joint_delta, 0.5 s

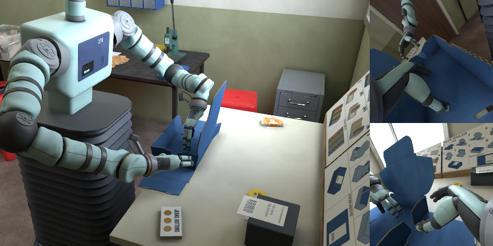R joints 54 73 -81 108 58 15 69, 470 -146 848, -7 87 -48, 99 13 9, 67, tips 13 0 104, 18 80 105, 4 79 104. L joints 43 30 -37 100 92 -86 -9, 448 37 807, 0 -3 -100, -8 100 -3, 81, tips 16 6 103, 18 -89 104, 2 -86 107. Torso joints 220. Base. Camera 802 -1000 1462, -30 83 -47, 94 35 2

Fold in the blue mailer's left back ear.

R633553400584380447516514t500490499i500510500m500511501 L502597575593622479622500t497504501m502498499 B500500500
